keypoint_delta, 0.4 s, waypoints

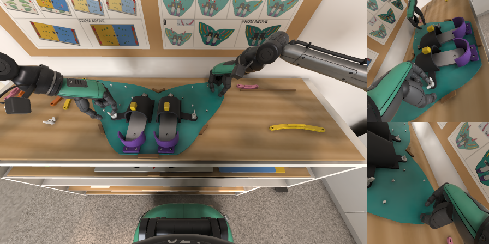R 128 356 392, 0 100 0, -70 0 72, 10, tips 15 28 124, 15 62 125, 6 44 74, -10 41 66, -21 39 60. L -246 338 268, 0 100 1, -87 0 -50, 17, tips 15 -23 125, 15 -68 125, 7 -43 74, -10 -40 66, -21 -39 60. Base. Head 0 43. Camera 386, 0 82 57, 100 0 0

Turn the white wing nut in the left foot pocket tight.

R500508500505500494498500503t500498501i499506501m500500500l500500500 L494502478496500498504500502t500500500i499491501m500500500l501500500 B500499500 E500499
